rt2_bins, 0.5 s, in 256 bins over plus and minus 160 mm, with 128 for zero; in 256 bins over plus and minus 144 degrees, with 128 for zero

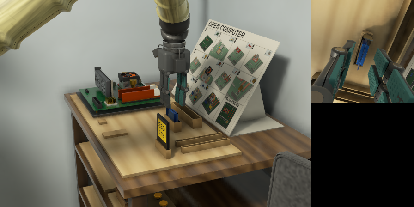R 749 -302 101, -2 1 -100, 89 -46 -2, 34. Camera -215 -1077 544, 71 62 -35, 65 -76 -1

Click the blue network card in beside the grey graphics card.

0 127 127 124 128 127 128 194
